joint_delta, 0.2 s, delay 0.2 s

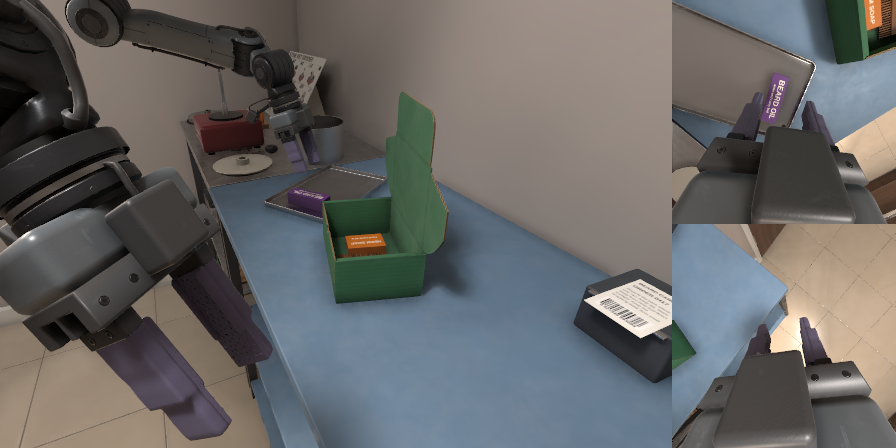R joints 1 71 -54 123 -6 -58 94, 352 -342 232, 50 -15 -85, -24 -97 3, 44. L joints -25 15 14 101 -44 -52 17, 321 341 123, 30 -9 -95, -34 -94 -2, 57. Torso joints 743. Base. Camera 430 -500 425, -5 87 -48, 100 4 -2

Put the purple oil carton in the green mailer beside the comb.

R500500500500501499499500 L512539505426460549456500 B500500500
